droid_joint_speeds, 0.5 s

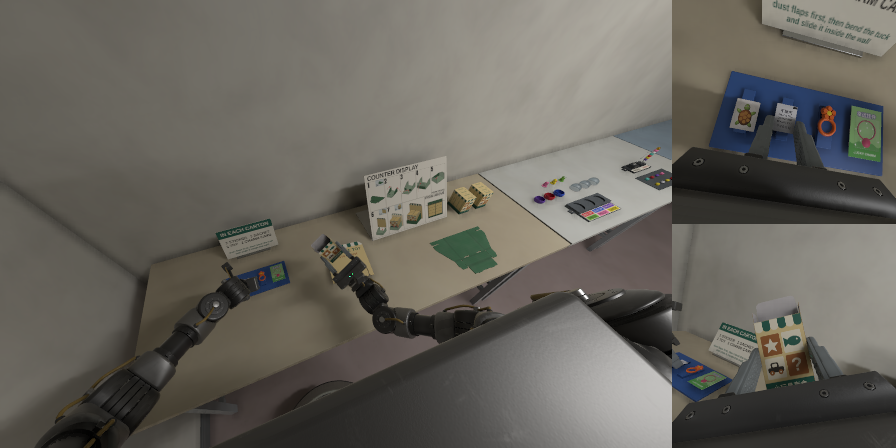R joints 11 24 -62 75 46 24 -172, 542 -160 984, 89 38 25, 23 -84 48, 60. L joints 30 16 -56 66 -9 -51 65, 610 165 824, 55 1 -84, 2 -100 0, 28. Torso joints 942. Base. Camera 123 -27 1635, 62 -22 -75, -34 -94 0

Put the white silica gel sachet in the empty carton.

[0.00, 0.00, 0.00, -0.01, 0.00, 0.00, 0.00, 0.48, 0.07, 0.17, -0.17, 0.56, -0.19, -0.37, -0.13, 0.75, 0.001, 0.000, 0.000, 0.000]
